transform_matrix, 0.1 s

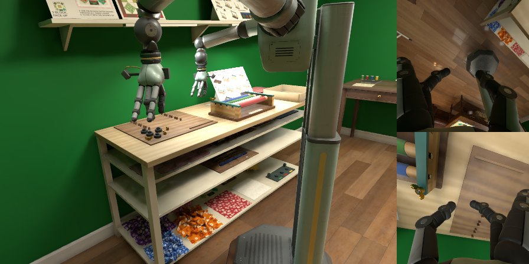R 506 -524 169, -1 2 -100, 23 97 2, 27, tips 0 -23 145, 23 101 131, 0 21 147, -23 102 129. L 425 368 299, 0 0 -100, 0 -100 0, 50, tips 0 35 145, 23 -98 133, 0 -33 147, -23 -99 133. Base. Camera 93 1072 503, 26 -90 -34, -97 -26 -5
right matrix: -0.973 0.232 -0.007 0.506 0.232 0.972 0.021 -0.524 0.012 0.019 -1.000 0.169; gripper: 0.027; thumb: 0.000 -0.023 0.145; index: 0.023 0.101 0.131; middle: 0.000 0.021 0.147; ring: -0.023 0.102 0.129
left matrix: 1.000 0.000 -0.003 0.425 0.000 -1.000 0.002 0.368 -0.003 -0.002 -1.000 0.299; gripper: 0.050; thumb: 0.000 0.035 0.145; index: 0.023 -0.098 0.133; middle: 0.000 -0.033 0.147; ring: -0.023 -0.099 0.133
base: 0.000 0.000 0.000

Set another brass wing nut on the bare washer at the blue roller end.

right matrix: -0.997 0.078 -0.003 0.527 0.078 0.997 0.023 -0.479 0.005 0.023 -1.000 0.170; thumb: 0.000 -0.024 0.145; index: 0.023 0.103 0.129; middle: 0.000 0.022 0.147
left matrix: 1.000 0.000 -0.003 0.425 0.000 -1.000 0.001 0.368 -0.003 -0.001 -1.000 0.299; index: 0.023 -0.102 0.129; ring: -0.023 -0.102 0.129
base: 0.000 0.000 -0.001
